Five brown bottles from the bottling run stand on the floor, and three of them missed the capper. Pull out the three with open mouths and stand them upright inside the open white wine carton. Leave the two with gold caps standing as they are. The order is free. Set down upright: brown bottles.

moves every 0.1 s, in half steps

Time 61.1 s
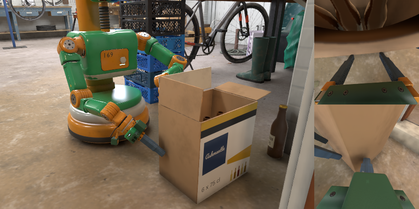C521 R505613429576563483478500402000e423574476 L519614457523592468419500442080e523552523

R537496488 L538496483
R533496490 L534498485
R528496493 L528498489
R524496495 L523498490
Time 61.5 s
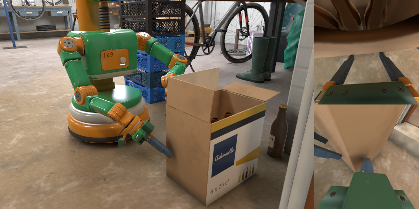C521 R511613427576562482478500403000e429570473 L525613455523592468419500442080e523550523

R518496496 L517498491
R512496497 L513498492
hold
hold
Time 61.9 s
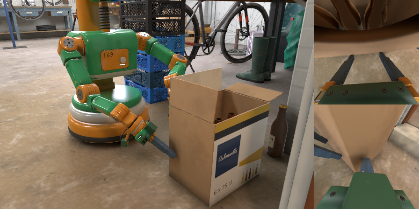C521 R513613426576562482478500403000e431568471 L527613454523592468419500442080e523550523

hold
R495496504 L498498503
R485496503 L493498510
R469494504 L484496521
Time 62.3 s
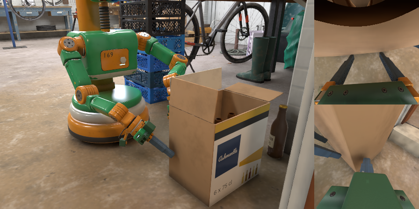C521 R511612426576562482478500403000e430569472 L527613455523591467418500442080e524550524

R455490503501500498540 L477492530
R440480507500500500540 L470480543
R428468508500500500540e444528520 L466470552
R426456509500500500540 L464458553
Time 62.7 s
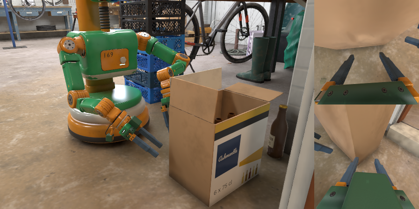C521 R500608428576562482477500403050e420575475 L521609463523591466418500442080e527550530

R428450508500498500530 L465450549
R441452508 L471452541e514478511
R456460504 L479460531
R476478502 L488478519
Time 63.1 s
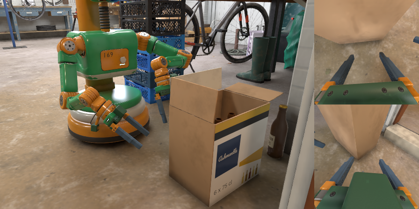C521 R487598429576562482478499402080e411577476 L515599472523591466418500442080e530546533

R492492501
hold
L500498500
hold
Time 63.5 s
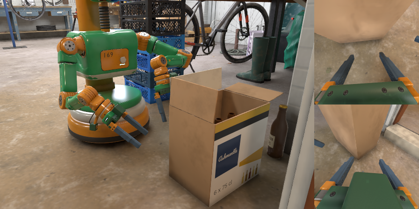C521 R486598429577562483478500402080e410577476 L515598472523591467418500442080e531546533

hold
hold
hold
hold
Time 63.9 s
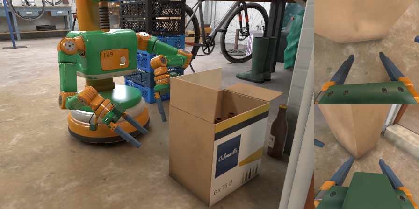C521 R486598429577562483478500402080e410577476 L515598472523592467418500442080e531546533

hold
hold
hold
hold
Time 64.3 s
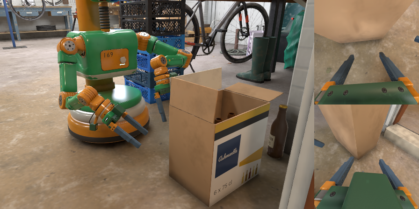C521 R486598429577562483478500402080e410577476 L515598472523592467418500442080e531546533

done
